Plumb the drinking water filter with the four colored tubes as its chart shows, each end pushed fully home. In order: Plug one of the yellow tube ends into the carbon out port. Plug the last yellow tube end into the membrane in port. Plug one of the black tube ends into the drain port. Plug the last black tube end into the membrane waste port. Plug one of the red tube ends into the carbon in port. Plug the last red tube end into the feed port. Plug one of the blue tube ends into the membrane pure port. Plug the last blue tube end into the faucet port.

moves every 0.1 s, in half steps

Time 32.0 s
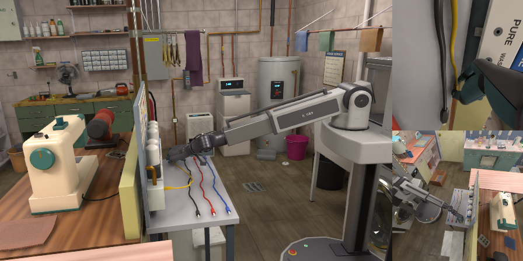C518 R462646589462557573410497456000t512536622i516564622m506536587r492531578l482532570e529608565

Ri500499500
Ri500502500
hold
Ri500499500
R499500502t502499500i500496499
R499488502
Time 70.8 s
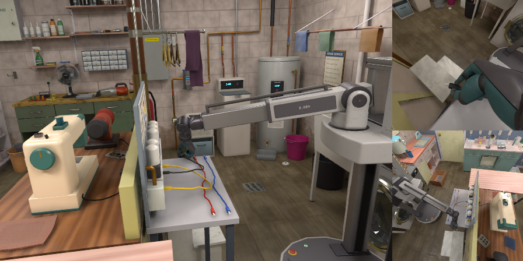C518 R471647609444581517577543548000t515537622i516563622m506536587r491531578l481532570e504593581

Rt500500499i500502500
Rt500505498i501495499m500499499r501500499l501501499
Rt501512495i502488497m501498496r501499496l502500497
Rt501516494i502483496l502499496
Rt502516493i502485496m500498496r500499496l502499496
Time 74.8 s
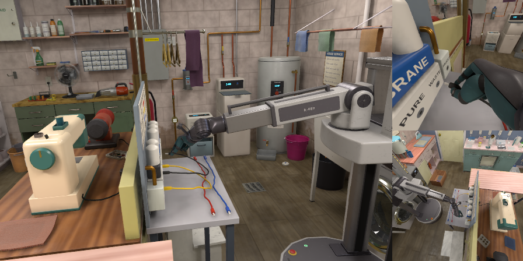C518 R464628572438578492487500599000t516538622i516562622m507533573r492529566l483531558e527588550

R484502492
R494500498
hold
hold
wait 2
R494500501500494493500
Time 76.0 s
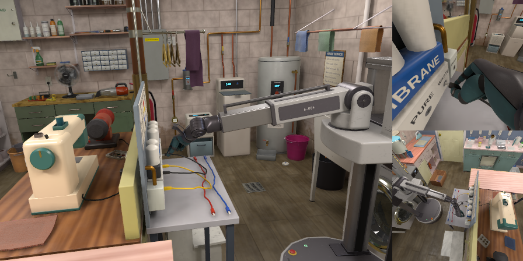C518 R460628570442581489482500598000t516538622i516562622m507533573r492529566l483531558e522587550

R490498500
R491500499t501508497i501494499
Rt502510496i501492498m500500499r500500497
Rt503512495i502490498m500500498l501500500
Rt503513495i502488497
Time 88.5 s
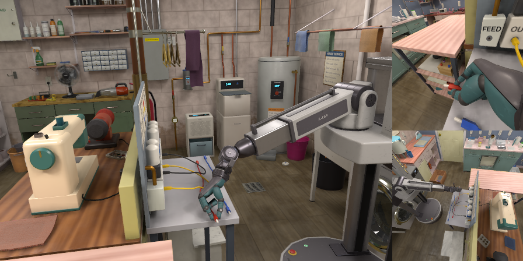C518 R509643461521575438403511480000t515536622i516559622m507532574r492528567l483530558e548598510

R487458559m500500497r500500497
R483456571500508500500
R481458567502520501500
R483466549502530501500m500501498r500501498
R489476531502536501500
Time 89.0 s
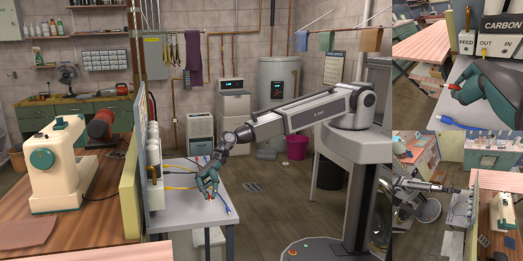C518 R505632476513576436401510492000t515536622i516559622m507532571r492528565l483531557e550589521

R490476522503540502500
R489476519503540502500
R489478519503540502500
R488478521503540502500
R489478519503540502500
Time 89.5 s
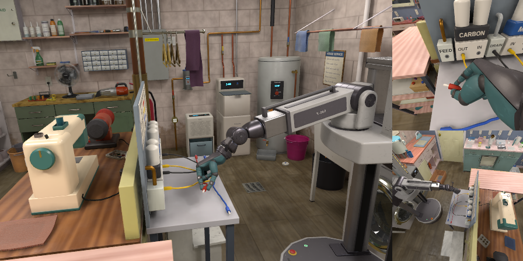C518 R502626482488577437405509528000t515536622i516559622m507533570r492529564l483531557e559584517

R489478519503540502500
R486480520503540502500
R484482520503540502500
R480484523503540502500
R477488523503540502500
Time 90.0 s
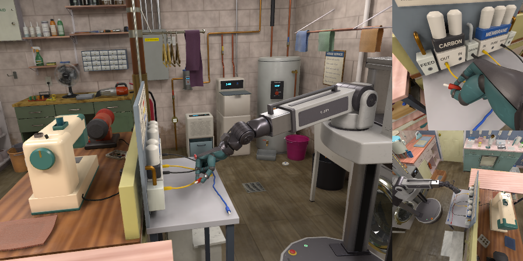C518 R498621487468578446419506558000t515536622i516559622m507533570r492529564l483531557e561579510

R473492522503538502500
R468494522502538501500
R464496524502540501500
R461500525503540502500
R459502525503540502500
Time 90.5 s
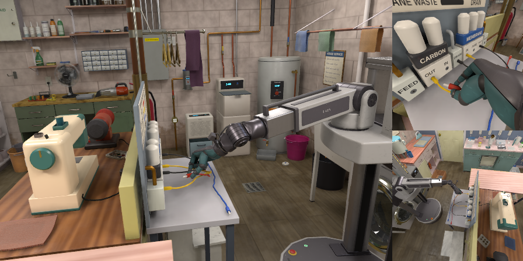C518 R488619494448578465447503585000t515536622i516559622m507533570r492529564l483531557e554579501

R459502525503540502500
R457504524503540502500
R457508524503536502500
R458524522502530501500t505518493r499500498
R460538519502522501500
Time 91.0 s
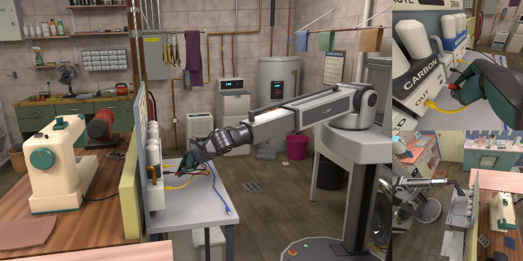C518 R478620500439577484476501597000t515536622i516559622m507533570r492529564l483531557e539582494

R468540515500514500500
R478528511500508500500
R489516509
hold
R499500502
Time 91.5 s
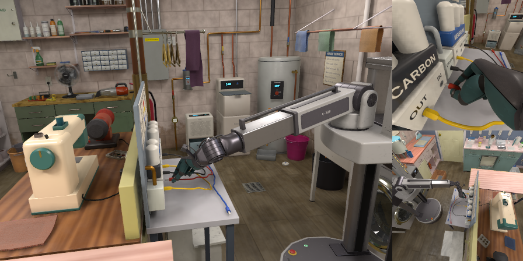C518 R472628503437577490485500599000t516536622i516559622m507533570r492529564l483531557e533588493

hold
hold
hold
hold
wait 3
R498502503501500498500
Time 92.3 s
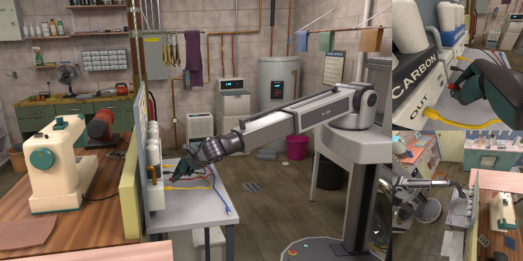C518 R472628503437577490485500599000t516536622i516559622m507533570r492529564l483531557e533588493

R497502505501498498500
R495502504499496497500t502518492l501500500
R495502504499496497500
R491500503
R487500501
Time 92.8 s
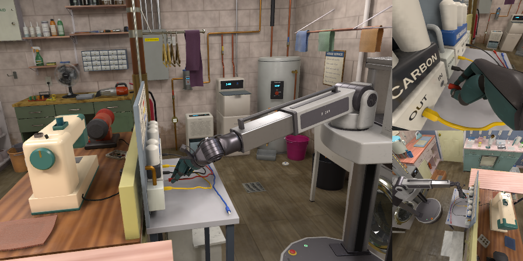C518 R471628504439578489483500599000t515536622i516559622m507533570r492529564l483531556e532588494

R487500498
R487500498
R488500499
R490500500
hold
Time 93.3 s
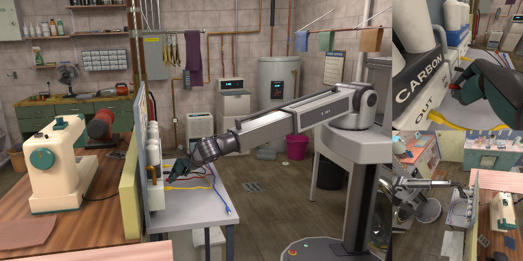C518 R468628503439578489483500599000t514537622i516559622m507533570r492529564l483531556e529588493

hold
hold
R498500499499504497500t505520491i503481494m500500501r500500499l501500501
R497498498501506496500t507530485i506471488
R493498495501506498500t506531483i506469486
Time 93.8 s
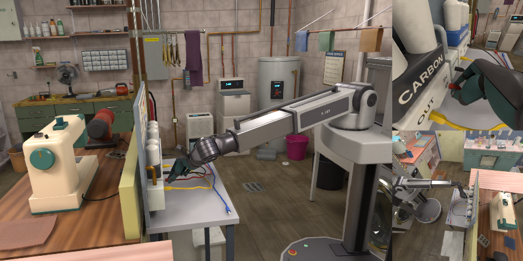C518 R468628503440579491485500599000t515536622i516559622m507533570r492529564l483531556e528588492

R487500494t506533482
R486504493i506469486m500500499
R482504490
R481504489
R479504488498498499500
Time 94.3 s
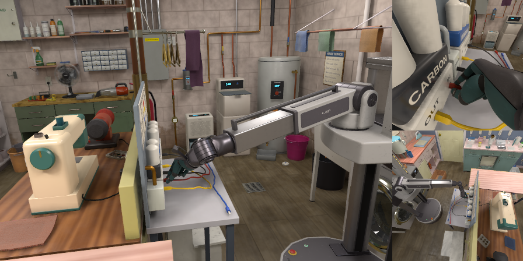C518 R466628502440579493487500599000t514539621i516560622m507533570r492529564l483531556e525588490

R482504490t508530483
R480504491t506529484i507466484
hold
R485504494
R493504500
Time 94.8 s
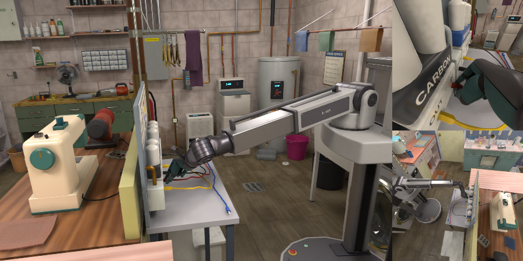C518 R465628501440580492487500599000t510541620i516563622m507533570r492529564l483531556e523588489

R501502503
R504500505
R507500505
hold
R505498503
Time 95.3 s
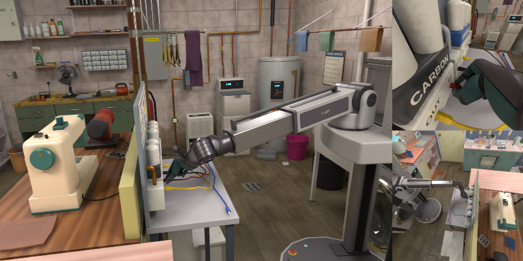C518 R465628502440579491486500599000t513540621i516561622m507533570r492529564l483531556e525588490

hold
hold
hold
R502500501t504522489i505474490
R499500502t501508497i501491498r500500499l500500501
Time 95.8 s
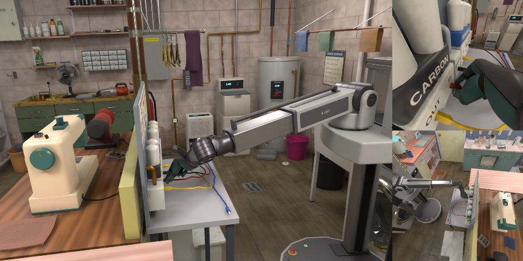C518 R465628502440579491486500599000t512540621i516561622m507533570r492529564l483531556e525587491

Rt501500500i500501500r500500499l499500500
Rt501499500r499500500l501500500
Rr499500500l501500500
Rt500499500i500501500r500500501
Rt500498499i500502500r501500500
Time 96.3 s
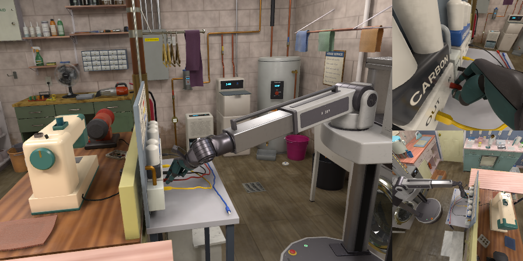C518 R466628502440580491486500599000t512537621i516564622m507533570r492529564l483531556e525588491

Rt501491500i499507501m500500504r500500503l500500502
Rt502487501i499510501m500501507r500499505l500500508
Ri500507500m500502512r499502509l500500506
Ri500502500m500502507r499502507l500501509
Rt501498500i500499500m500502506r499501504
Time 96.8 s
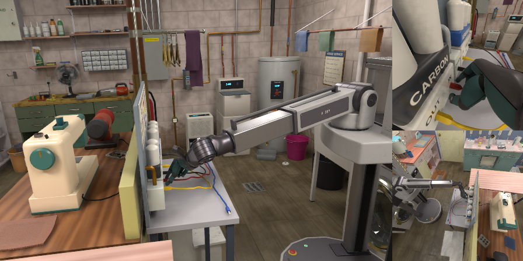C518 R466628502440580491486500599014t514524622i515573623m507534580r492530573l483531564e525588491

Ri500498500r500501503
R500496500t501503500m499502506r500501504l500501505
R506486502t501501500i500497500r500501503
R513474506t501506499i501493499m500500502r500501500l500501502
R523456513504496498500t500501500i500499500m500500501r500501500l500501501
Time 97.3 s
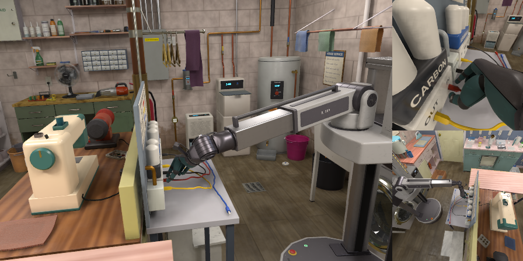C518 R468624503440580491486500599009t516528621i516566623m506536586r492531578l482532570e526585491

R527446521509492494500t500503500i500497500r500500499
R523460537517486490500t500507498i500492499m500499497r500499497l501500498
R514482551523482487500t500501500i500499500m500501500r500499500l500500501
R510496553526478486500t499497501i499503501m500500501
R509498554527476485500
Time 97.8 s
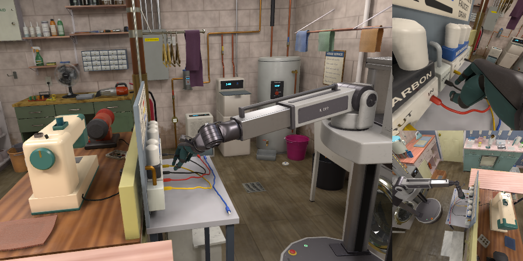C518 R473618514450587499470484594007t515529622i515566623m506536586r492531578l482532570e532578499

R509496554527476485500m500500501
R510496553527478485500t500499500
R511496556527478485500i500501500
R511498556526478484500
R511498556526478484500
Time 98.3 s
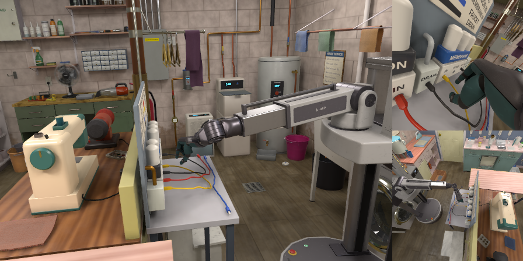C518 R477617528463592512448469579010t515527622i515568623m506536587r492531579l482532571e536578510

R511498556527478485500
R511498556526476486500
R511500556527476485500
R511502558527478485500
R511504558527478485500
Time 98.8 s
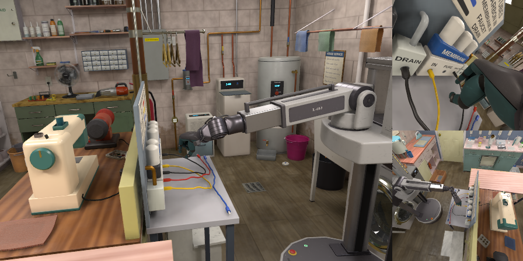C518 R480617544472592528428460557010t515527622i515568623m506536587r492531579l482532571e541579522

R513506559527478485500
R513508562526476484500
R513508562526476484500
R513510562527478485500
R514512565527478485500
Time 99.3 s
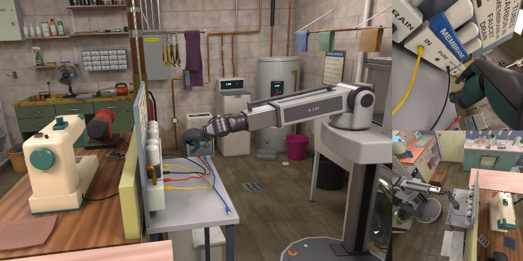C518 R484619560477586545413461529010t515527622i515568623m506536587r492531579l482532571e546582536

R514514565527476485500
R514514565527476485500
R515516566527478485500
R516516569526478484500
R515516566525478485500
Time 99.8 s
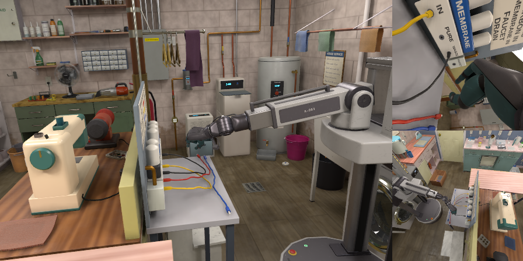C518 R488622577478577560405470504010t515527622i515568623m506536587r492531579l482532571e551586550

R516518569527478485500
R516518569527478485500
R516524569526476484500
R515532566526478484500
R511546558523480487500
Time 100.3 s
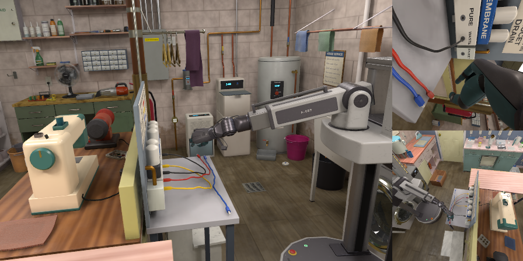C518 R493629597474563573404488476010t515527622i515568623m506536587r492531579l482532571e557591566

R508558549520482489500
R507550536514488490500
R504536522509492494500
R502518511504496498500
hold
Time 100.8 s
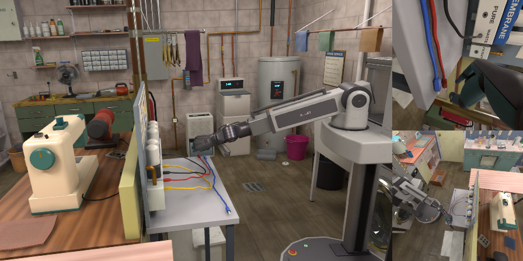C518 R494638604470557577406496466010t515527622i515568623m506536587r492531579l482532571e559600573

hold
R497500501
hold
hold
R497512501
R496524499
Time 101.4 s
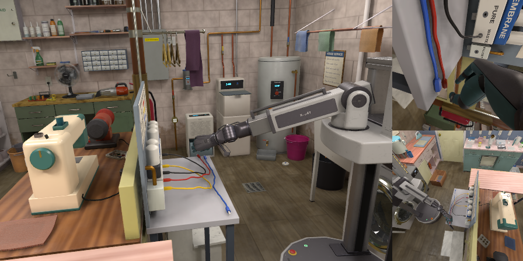C518 R494639604471557577406496467010t515527622i515568623m506536587r492531579l482532571e558601573

R494530498
R491530496
R485520490500496500500
R480508486500492500500
R481502485500490500500
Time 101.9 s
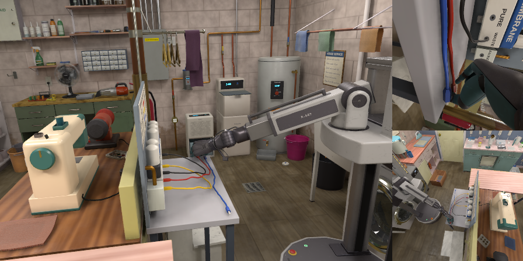C518 R492645602469557576406496465010t515527622i515568623m506536587r492531579l482532571e556606572

R485502483500488500500
R485502483500490500500
R487502484500492500500
R490502490500494500500
hold
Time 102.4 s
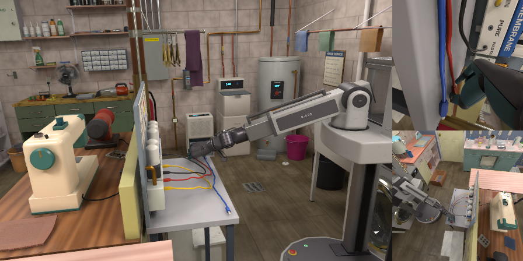C518 R488645598462557573410497457010t514527622i515568623m506536587r492531579l482532571e554606572

hold
Rt502501500
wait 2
R500502500
R500504500
hold
Rt503500500
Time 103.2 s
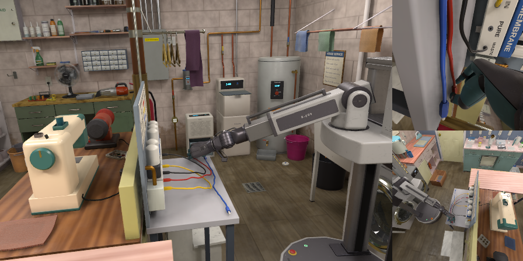C518 R488645597462557573410497456010t513527622i515568623m506536587r492531579l482532571e554607572

Rt504500500
hold
R502504501498494499500t502504500i500495499
R507508497498484499500t502505500i501494499
R511508495500478500500i500496499
R507506497t503505500i500499500
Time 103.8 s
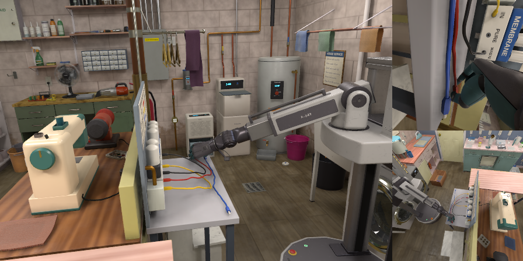C518 R489646597454556569415497447005t512531622i515565622m506536587r492531579l482532571e557607574

Rt503505500i500501500
Rt503505500
Rt503505500i500499500
Rt503505500i500501500
Rt503505500i500499500
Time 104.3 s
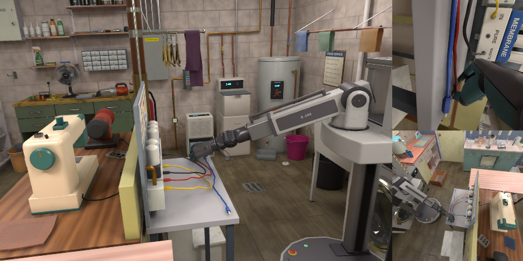C518 R489646597454556569416497446001t512535622i515565622m506536587r492531579l482532571e558607575

Rt503506500
Rt503506500
Rt503506499
Rt503507499i500498500
hold
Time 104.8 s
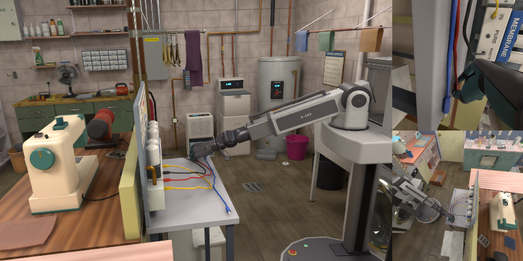C518 R489646597454556569416497446000t512538623i515565623m506537587r492531579l482532571e558607575

hold
Rt503503499i500496499
R497504501i501495499
R499498502i500497500
R499488502t504505498i500503500
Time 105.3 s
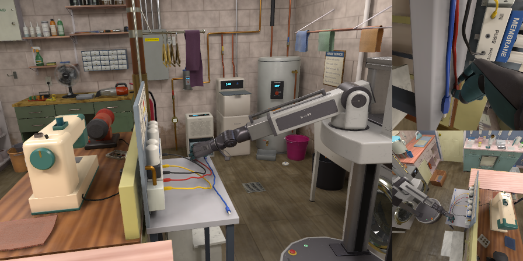C518 R489645597454557569416497446000t513538623i516563622m506537587r492531579l482532571e558606575

R499476502t503516493i501492498m500498497r500500497l501500498
R500470500t502521491i502484496m500498496r500499496l502499496
R500474500t501514494i502486497m500498496r500499496
R499482502m500498496r500499496l502499496
R499490502t501514495m500498496r500499496l501499496
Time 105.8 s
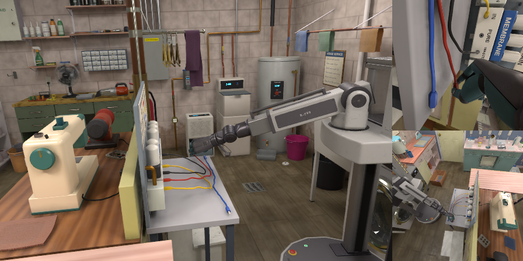C518 R489639597454557569416497446000t514540622i516563622m506536584r492530574l483531565e558601575

Rt501515494i502489497m500498496r500499496l501499496
Rm501498496r500499496l501499496
Rm501498496r500499496l501500497
Rm500499496r500499496l501500497
R498498499m500499496r500499496
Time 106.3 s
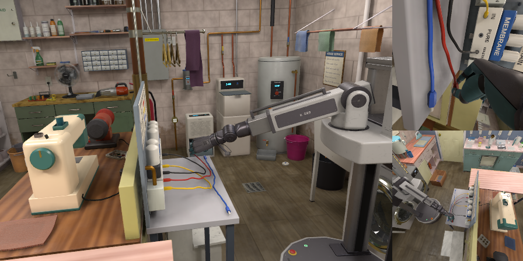C518 R489639597454557569416497446000t513540622i516563622m506535581r492528569l484530559e558601575

R497488493500498500500
R497474486t502514494i502488497m500499496r500500496l500501499
R497454476500498500500
R496438466500496500500m500499496l500501499
R497424452500492500500t502513495m500499496r500500497
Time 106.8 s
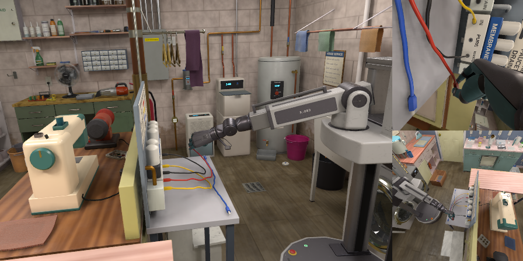C518 R489627590452557567417497444000t513541621i517563622m506535577r492528566l483531557e559593571

R498420443500488500500
R501440428500478500500t502514494i501486496m501499496r500501498
R503462415499468497500t503518493i502482495m501499496
R504476409499462497500t504521491i502479494
R503482410500462500500t505523489i503476492m500499497r499500498
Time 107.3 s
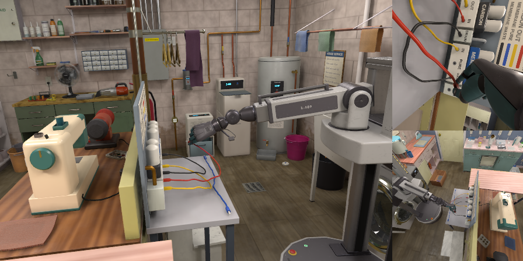C518 R489614569438557554433498426000t511541622i516563622m507534572r492529564l483531557e562580563

R504486409500462500500t506526486i504473489
R503490407498462499500t507529484i505470488
R500492403498462499500t508529484m500499499
R497496398499462497500
R493500396499464497500i503471488
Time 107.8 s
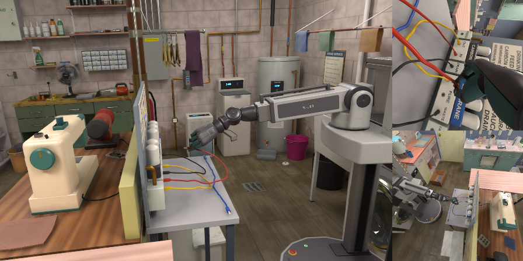C518 R489612545426558534458499409000t509542621i518562622m507533571r492529564l483531556e561578554

R490506397498466499500
R489510398498470499500t511528485
R486514396498472499500
R483516397499476497500t512528484
R483520397499476497500
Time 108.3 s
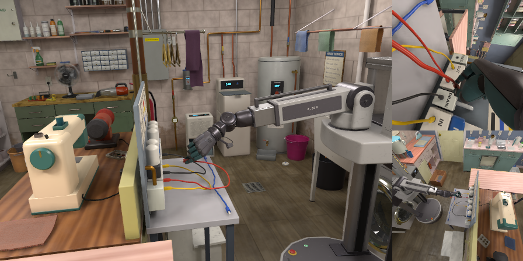C518 R486615513420559512486500401000t509542621i518562622m507533571r492529564l483531556e553579541

R485520398498478499500
R484520399500478500500
R482518398500478500500t513528484
R483520401498478499500
R482524413498480499500
